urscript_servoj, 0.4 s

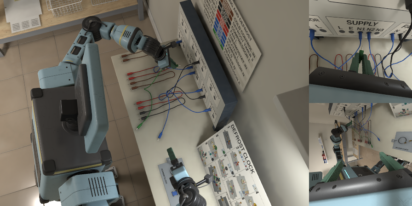R joints -17 109 53 110 -23 65 -165, 406 -232 388, 2 84 -55, 23 -54 -81, 110. L joints 103 60 -83 106 69 -65 37, 582 306 171, 52 -12 -84, -21 -98 1, 11. Torso joints 457. Base. Camera 257 -527 1623, 10 41 -91, 96 -29 -2
servoj([-0.2913, 1.9055, 0.9270, 1.9251, -0.3973, 1.1383, -2.8819]) # right
rq_move(0) # right
servoj([1.8063, 1.0549, -1.4430, 1.8414, 1.2088, -1.1337, 0.6385]) # left
rq_move(229) # left
set_torso([0.457])
set_base([0.000, 0.000, 0.0000])

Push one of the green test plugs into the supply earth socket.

servoj([-0.2923, 1.9049, 0.9267, 1.9260, -0.3973, 1.1372, -2.8831]) # right
servoj([1.7718, 0.9350, -1.4938, 1.5960, 1.1082, -1.0739, 0.7526]) # left
rq_move(255) # left
set_base([0.000, 0.000, -0.0001])
